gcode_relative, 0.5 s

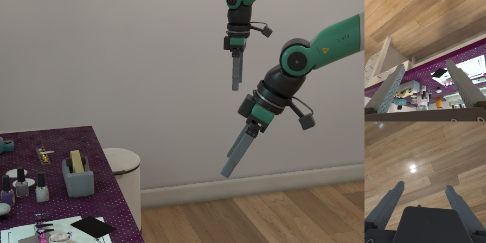R 295 -418 892, 0 0 -100, 0 -100 0, 80. L 238 200 894, 48 0 -88, 0 100 0, 80. Base. Camera 111 1295 1344, 19 -93 -32, -98 -20 0

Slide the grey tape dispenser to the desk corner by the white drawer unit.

M100 (base) 32.3 -58.0 -14.1
